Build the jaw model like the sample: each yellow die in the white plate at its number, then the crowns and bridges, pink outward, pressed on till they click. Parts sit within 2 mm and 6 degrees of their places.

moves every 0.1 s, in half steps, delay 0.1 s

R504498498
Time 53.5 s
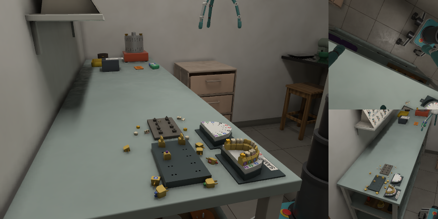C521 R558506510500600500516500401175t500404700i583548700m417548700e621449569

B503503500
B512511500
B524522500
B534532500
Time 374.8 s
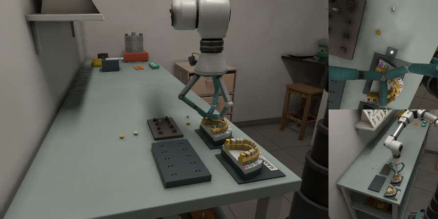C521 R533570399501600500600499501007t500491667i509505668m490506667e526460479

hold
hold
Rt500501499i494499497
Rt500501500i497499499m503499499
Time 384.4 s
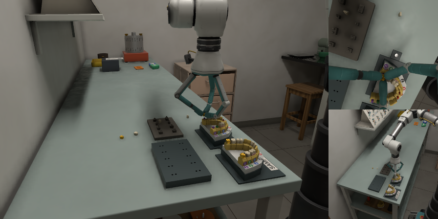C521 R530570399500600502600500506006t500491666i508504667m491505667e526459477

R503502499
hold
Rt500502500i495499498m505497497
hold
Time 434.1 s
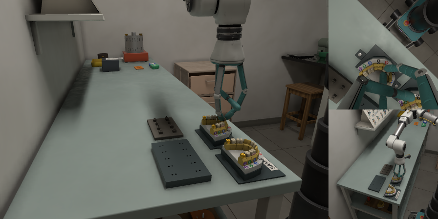C521 R542563395502600501544500410036t500554654i508505700m491504700e525460476

Ri501501500m499501500
Ri501501500
Ri501501500m499501500
Ri502500500m499501500
Ri502500500
Rm499501500
Ri501501500m499501500
Rm499501500
Ri502502499m498501499
R503494499
R503488499
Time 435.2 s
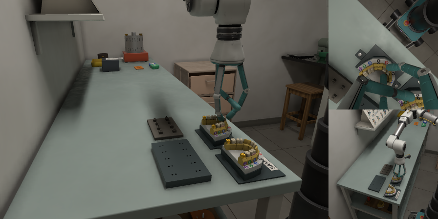C521 R542563395502600501544500410042t500554654i512507700m488507700e525460476

R503480499
R505472496
R510456483501494505500
R519442467502486508500
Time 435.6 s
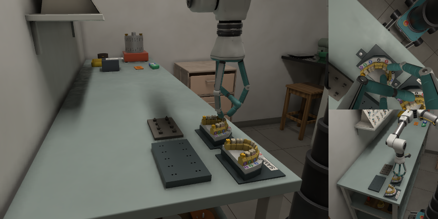C521 R542560395501600501544500410044t500554654i513508699m487508699e525459476

R532444444504474516500e486450423
R541456429506468522500
R540480431507468520500
R534496441506474517500
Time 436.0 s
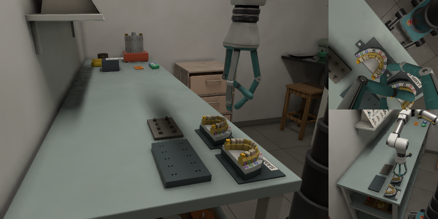C521 R546552388493600503554506416044t500554654i513508699m487508699e524452467

R522504462
hold
R507502492499496502500
hold
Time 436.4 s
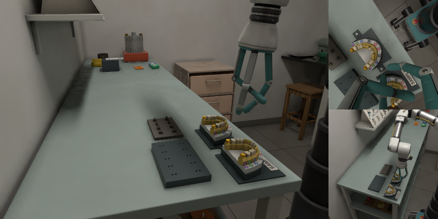C521 R549552382487599504561512422044t500554654i513508699m487508699e522450454

hold
hold
R494490503501490494500
R485484510503480486500
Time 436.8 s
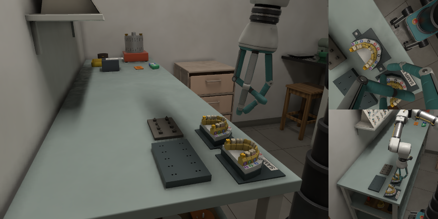C521 R549553382487599504562511422044t500554654i513508699m487508699e522450454

R472482521503462474500
R460486530503446463500
R448494539500430452500
R439500546495418444500
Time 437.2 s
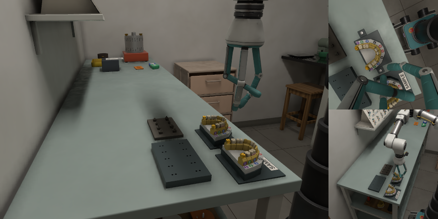C521 R545551385500600504577503436044t500554654i513508699m487508699e523452462

R432510551487408438500
R431522553479406435500
R436534548475412439500
R446544543472426447500
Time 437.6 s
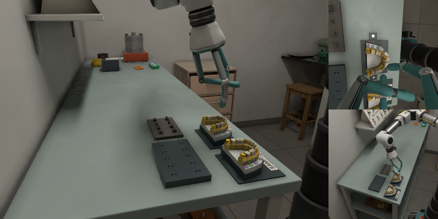C521 R537552393530595506593472477044t500554654i513508699m487508699e524463474

R462550531476446461500
R476550518483464474500
R488538509
hold
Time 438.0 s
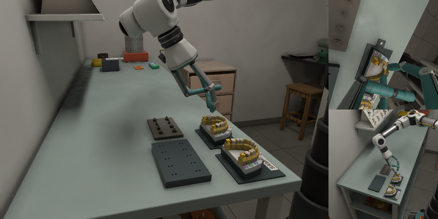C521 R531559398549587506587451508044t500554654i513508699m487508699e525474476

hold
R503502499500498500500
hold
hold
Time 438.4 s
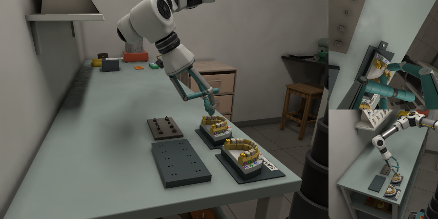C521 R531561398550587506586450511044t500554654i513508699m487508699e525476475

Ri502501500m498501500
hold
hold
hold
Rm499500500
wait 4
R501504498
R501510498
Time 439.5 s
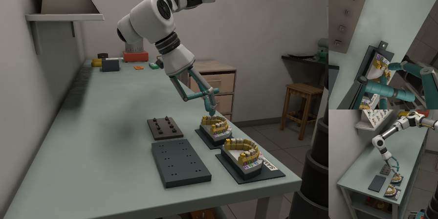C521 R531561398550587507586450511047t500554654i515509699m485509699e525477475

R501516498
R503516499
R503514499
R503510499
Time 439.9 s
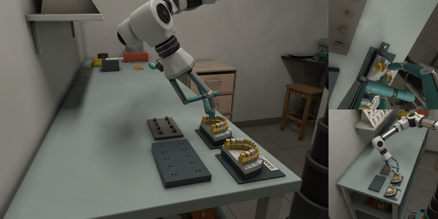C521 R531564399550587507586450512047t500554654i515509699m485509699e525478475

hold
R502504497
hold
hold
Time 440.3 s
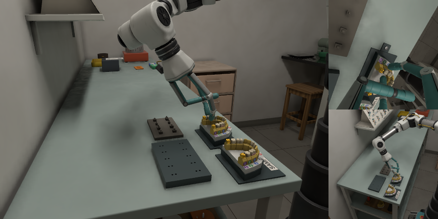C521 R531565398550587507586450512047t500554654i515509699m485509699e525478474

R503498499
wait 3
Ri499499501m502499501
hold
hold
Ri498499500m502499500
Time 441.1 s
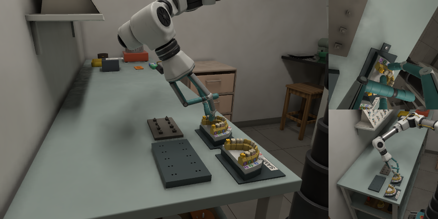C521 R531565399550587507586450511045t500554654i515509700m486508700e525478474

Ri498499500m502499500
Ri498499500m502499500
Ri498499500m502499500
Ri498499500m503499500
Ri497499500m503499500
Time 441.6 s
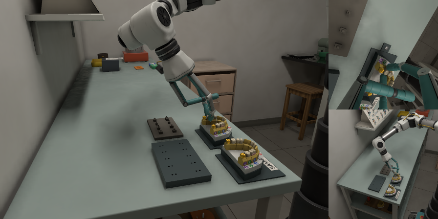C521 R531565399550587507586450511041t500554654i512507700m489506700e525478474

Ri497498500
Ri497498499m504498499
Ri496498499
hold
